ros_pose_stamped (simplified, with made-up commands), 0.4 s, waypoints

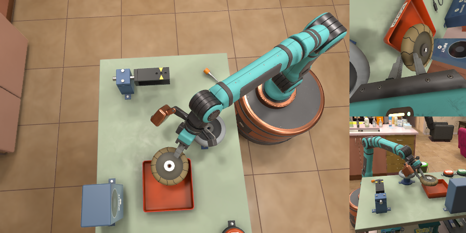R 636 615 1090, 27 58 -77, 32 70 64, 29. Camera 633 750 1996, 4 -28 -96, -99 -17 0
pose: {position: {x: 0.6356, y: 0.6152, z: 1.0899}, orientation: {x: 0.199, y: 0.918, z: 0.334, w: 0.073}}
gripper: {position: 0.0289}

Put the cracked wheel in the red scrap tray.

pose: {position: {x: 0.6346, y: 0.6915, z: 1.0762}, orientation: {x: 0.234, y: 0.911, z: 0.328, w: 0.086}}
gripper: {position: 0.0000}
